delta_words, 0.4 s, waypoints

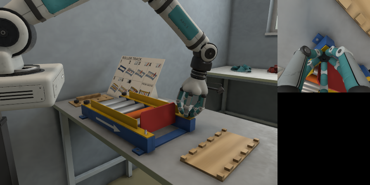R 200 294 786, -18 98 9, -88 -12 -45, 24, tips 0 -19 146, 19 -5 146, 12 18 147, -11 17 147, -18 -5 147. Base. Camera 378, 0 26 97, 100 2 0

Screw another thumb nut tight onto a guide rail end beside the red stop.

R left 1 down 1 cw 2 tipleft 1 open 2t500499500i501500500m500501500r499501500l499500500 B500500500
